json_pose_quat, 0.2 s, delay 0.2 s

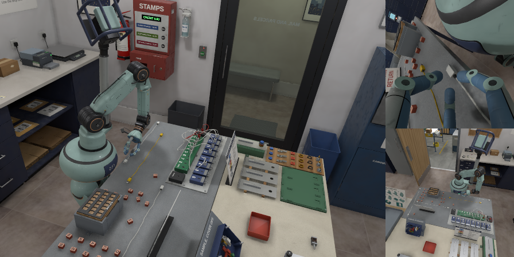R 159 87 921, 0 -87 -50, 1 50 -87, 26, tips 0 -21 147, 19 11 147, -18 10 147. Base. Camera 882 -1197 2023, -21 82 -53, 95 29 8
{"arm": {"position": [0.159, 0.087, 0.921], "rotation": [0.000, -0.004, -0.866, 0.501], "gripper": 0.026, "thumb": [0.000, -0.021, 0.147], "index": [0.019, 0.011, 0.147], "middle": [-0.018, 0.010, 0.147]}, "base": [0.000, 0.000, 0.000]}

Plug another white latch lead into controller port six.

{"arm": {"position": [0.163, 0.054, 0.907], "rotation": [0.000, -0.004, -0.866, 0.500], "gripper": 0.024, "thumb": [0.000, -0.019, 0.147], "index": [0.016, 0.009, 0.146], "middle": [-0.015, 0.009, 0.147]}}
